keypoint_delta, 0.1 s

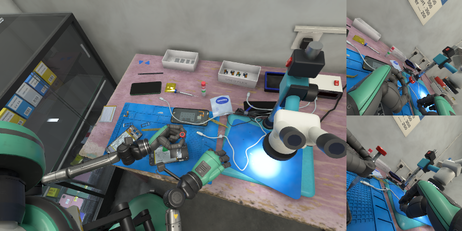R 60 645 214, 49 79 37, 56 -61 56, 0, tips 14 40 124, 21 49 125, 4 50 125, -12 51 122, -28 53 109. L -45 611 274, 95 13 -27, -28 0 -96, 0, tips 19 -37 106, 19 -54 107, 6 -46 62, -10 -43 56, -22 -42 51. Camera 694, -13 84 52, 99 15 0

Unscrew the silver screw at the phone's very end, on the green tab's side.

R500500501498504496503498501t501503499i501502500m500500500r500500500l500501500 L499503495503501507503501516t501485492i503515490m500500500r500500500l500500500
